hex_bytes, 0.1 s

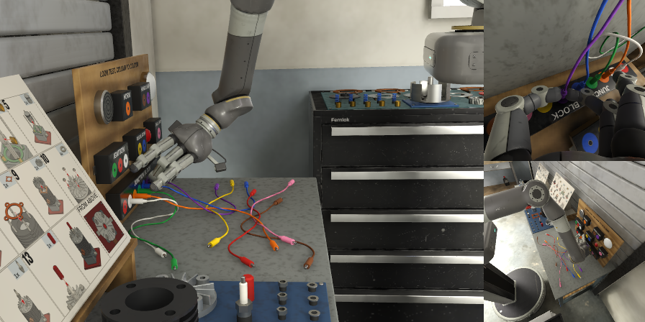R -219 354 1216, -69 62 -38, 5 -47 -88, 3, tips 0 -16 157, 30 96 176, 0 11 159, -30 98 175. Base. Camera 411, -1 24 97, 100 3 0

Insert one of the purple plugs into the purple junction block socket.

800800800800800800FFF800800800800800800800800800800800800800800800
